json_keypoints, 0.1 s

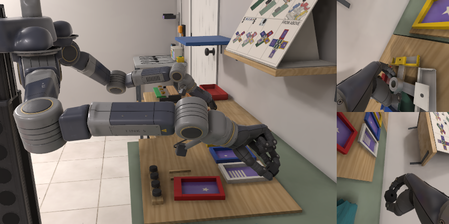R 628 -522 163, 62 -35 -71, 60 79 13, 31, tips 15 23 124, 24 69 125, 6 69 125, -10 43 56, -22 42 51. L 668 255 41, 7 29 -95, -96 27 2, 53, tips 15 -13 124, 24 -80 126, 6 -81 125, -10 -40 66, -21 -39 60. Base. Camera 309 -1153 517, 13 94 -31, 99 -14 -2
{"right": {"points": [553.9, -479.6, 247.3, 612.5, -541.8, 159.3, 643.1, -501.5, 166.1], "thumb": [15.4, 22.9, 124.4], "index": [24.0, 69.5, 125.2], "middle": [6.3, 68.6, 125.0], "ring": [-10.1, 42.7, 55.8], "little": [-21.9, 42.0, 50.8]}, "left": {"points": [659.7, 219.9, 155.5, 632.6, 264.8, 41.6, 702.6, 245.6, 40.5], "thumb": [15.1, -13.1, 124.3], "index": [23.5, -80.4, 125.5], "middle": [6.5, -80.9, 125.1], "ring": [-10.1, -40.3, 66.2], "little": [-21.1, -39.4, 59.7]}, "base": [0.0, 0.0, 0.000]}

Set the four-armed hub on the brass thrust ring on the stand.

{"right": {"points": [553.8, -479.6, 247.4, 616.8, -536.0, 160.4, 638.6, -507.3, 165.1], "thumb": [16.8, 35.5, 121.5], "index": [23.0, 62.5, 123.6], "middle": [6.2, 63.7, 123.4], "ring": [-10.6, 42.0, 56.2], "little": [-21.5, 42.0, 50.9]}, "left": {"points": [659.9, 220.4, 149.9, 637.5, 264.1, 36.0, 698.3, 247.4, 35.1], "thumb": [15.0, -17.5, 124.3], "index": [23.5, -76.1, 125.5], "middle": [6.5, -76.6, 125.1], "ring": [-10.2, -40.3, 66.2], "little": [-21.6, -39.4, 60.0]}}
